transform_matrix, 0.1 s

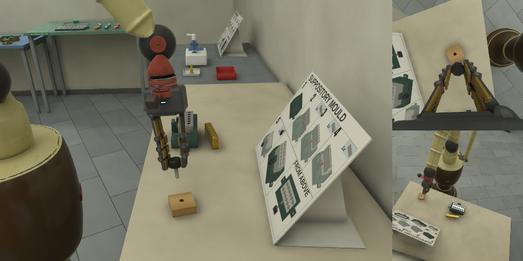R 448 -219 1002, 4 -18 -98, -86 49 -12, 31. Base. Camera 280 -896 1426, 28 85 -45, 94 -33 -2
matrix: -0.503 -0.864 0.039 0.448 -0.854 0.489 -0.175 -0.219 0.132 -0.121 -0.984 1.002; gripper: 0.031
base: 0.000 0.000 0.000

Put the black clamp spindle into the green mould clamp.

matrix: -0.408 -0.909 0.088 0.448 -0.885 0.370 -0.284 -0.190 0.226 -0.194 -0.955 1.003; gripper: 0.020
